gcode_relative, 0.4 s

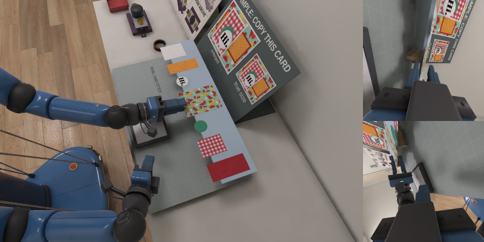R 548 -174 952, 36 77 -52, -21 -47 -85, 0. L 707 -19 955, 99 0 -17, 17 0 99, 25. Base. Camera 561 -385 1630, 17 41 -90, 95 -32 3

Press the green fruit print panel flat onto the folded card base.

T2 G91 G1 X5.3 Y0.2 Z-0.6 A-0.2 B-0.1 C0.0 S25.1
